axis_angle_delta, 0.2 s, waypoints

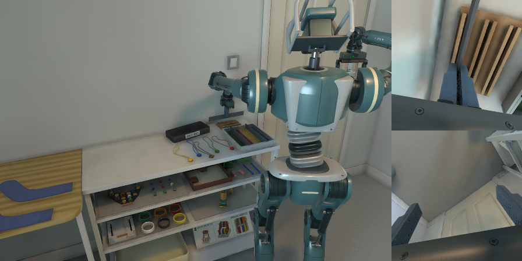R 391 -280 376, 0 0 -100, 0 100 0, 110. L 626 345 69, 16 8 -98, -88 -43 -18, 3. Base. Camera -1119 322 779, 90 12 -42, 11 -99 -4

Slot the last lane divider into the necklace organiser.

right position: 0.0 0.0 0.0
left position: -4.3 -2.5 5.1; rotation: -0.12 0.06 0.99 15.2; gripper: 0.0
base: 0.1 0.0 0.0
